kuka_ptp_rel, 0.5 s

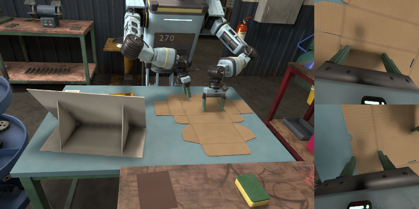R joints 95 11 -113 113 50 -61 25, 331 53 26, 18 28 -94, 98 -2 19, 66. L joints 73 35 -79 101 45 -78 63, 500 150 17, 30 -2 -95, -7 -100 0, 94. Torso joints 471. Base. Camera 1366 -362 627, -83 18 -53, 18 98 6

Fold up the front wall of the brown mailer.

R: PTP_REL {A1 1.60, A2 -8.78, A3 0.45, A4 -8.08, A5 15.95, A6 -9.38, A7 -1.23}
L: PTP_REL {A1 -0.41, A2 -0.19, A3 -0.15, A4 -0.86, A5 -0.35, A6 0.75, A7 -0.30}
L: GRIP(95.0)
